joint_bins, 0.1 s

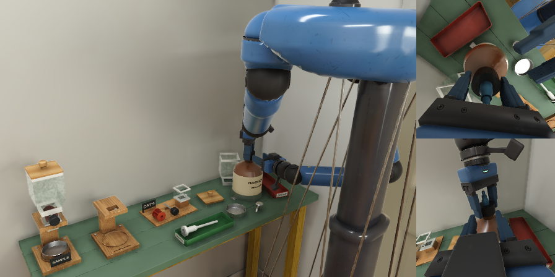R joints -27 -28 108 -97 -37 102, 449 -180 223, 98 -17 -8, -17 -98 0, 44. L joints -42 48 44 0 -92 76, 533 -196 204, 0 0 -100, -55 83 0, 63. Torso joints 808. Base. Camera -544 894 841, 74 -58 -35, -61 -79 3

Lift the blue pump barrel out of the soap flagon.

128 128 128 128 128 128 120 128 128 128 128 128 85 171 128 128 128 128
